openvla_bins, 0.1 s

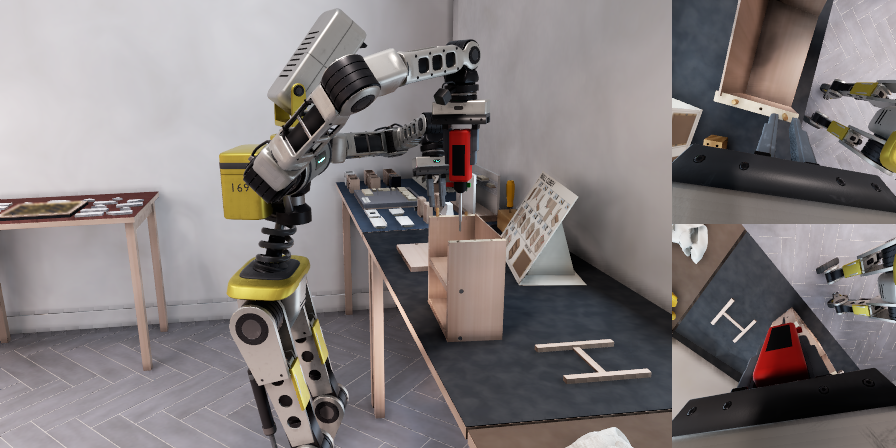R 263 -138 1255, 4 97 25, -91 -6 40, 42. L 268 -57 1574, 6 100 -2, -99 6 -9, 17. Base. Camera 1432, -3 -97 -25

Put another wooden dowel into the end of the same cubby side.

128 128 128 128 128 128 74 128 128 126 139 128 128 40 128 128 128
